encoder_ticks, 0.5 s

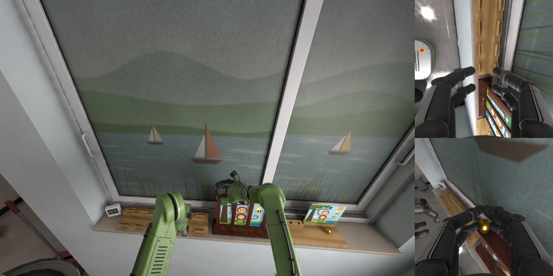R joints -15 -11 77 52 66 -87 73, 591 107 1194, 41 77 -50, 88 -47 0, 0, tips 19 -6 146, 18 6 146, -18 18 146, -18 -17 146. L joints 2 -52 89 89 132 125 -36, 451 229 1109, 41 8 -91, 89 19 42, 31, tips 19 24 147, 18 -24 147, -18 -24 146, -18 24 147. Torso joints 824. Base. Camera 121 26 1701, 86 25 -45, 28 -96 0
1872,1922,2925,2639,2804,1063,2882,0,19,-6,146,18,6,146,-18,18,146,-18,-17,146,2072,1453,3056,3057,3551,3470,1642,31,19,24,147,18,-24,147,-18,-24,146,-18,24,147,824,0,0,2048

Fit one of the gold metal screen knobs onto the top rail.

1872,1918,2921,2641,2802,1070,2875,0,19,-4,144,18,2,145,-18,14,145,-18,-13,145,2072,1453,3056,3057,3551,3470,1642,32,19,23,147,18,-24,147,-18,-24,146,-18,24,147,824,0,0,2048
